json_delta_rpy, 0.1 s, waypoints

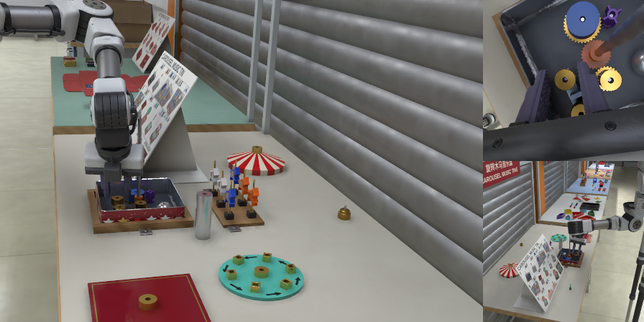R 598 -70 52, 9 44 -89, 98 -21 0, 31. Base. Camera 496 -1214 509, 29 90 -31, 96 -28 7

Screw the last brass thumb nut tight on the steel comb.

{"arm": {"position": {"x": -0.7, "y": -0.5, "z": -4.0}, "rotation": {"roll": -0.1, "pitch": -0.3, "yaw": 29.1}, "grip": 0.29}, "base": {"forward": -0.4, "left": 0.0, "turn_left": 0.0}}
